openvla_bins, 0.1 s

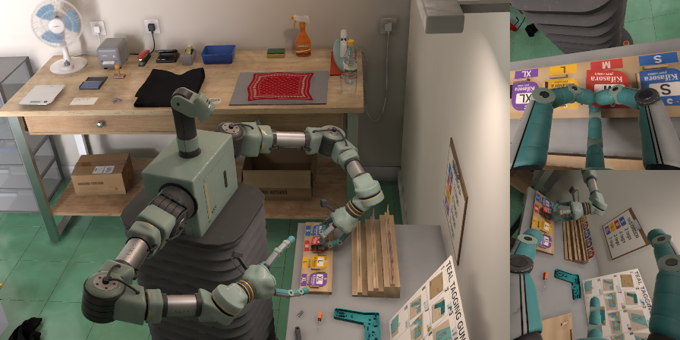R 81 254 1618, 66 -28 70, 71 -9 -70, 142, tips 0 -82 147, 71 41 147, -71 41 147. L 227 241 2037, -58 70 42, -24 -64 73, 1, tips 0 9 133, 9 -4 133, -6 -3 145. Base. Camera 1383, -8 -83 -55

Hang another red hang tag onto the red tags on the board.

128 128 128 128 128 128 255 128 128 128 128 128 128 128 128 128 129 130 128 128 130 128 0 128 128 128 128 128 128 128 128 128 128 128 128
